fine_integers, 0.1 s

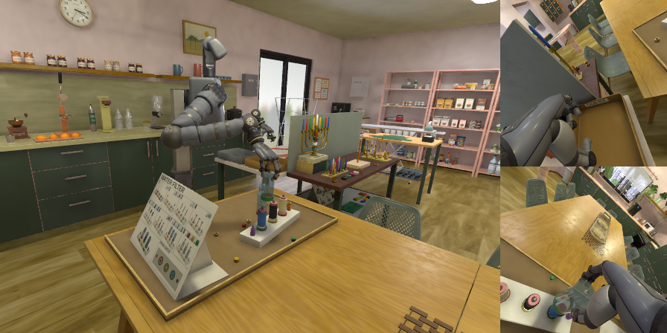R 286 -540 1038, 0 0 -100, 59 -81 0, 45, tips 15 16 124, 24 76 125, 7 76 125, -10 43 56, -22 41 51. L 460 320 1018, 0 0 -100, -86 51 0, 28, tips 16 -17 107, 16 -77 108, 6 -44 74, -10 -41 66, -21 -39 59. Base. Camera 55 -1550 1361, 14 95 -27, 99 -14 3
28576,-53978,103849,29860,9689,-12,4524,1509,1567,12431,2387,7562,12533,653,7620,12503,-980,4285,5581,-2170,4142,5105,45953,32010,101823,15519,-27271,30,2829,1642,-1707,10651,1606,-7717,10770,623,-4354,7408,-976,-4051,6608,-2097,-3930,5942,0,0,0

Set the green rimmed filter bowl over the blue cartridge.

26756,-54973,103171,29943,9475,-5,3029,1619,3649,12037,2262,6455,12356,625,6543,12225,-995,4228,5598,-2103,4061,5182,46012,32001,101775,15518,-27268,18,2813,1642,-1669,10629,1592,-7650,10741,625,-4355,7359,-980,-4063,6558,-2069,-3927,5935,1,-1,0
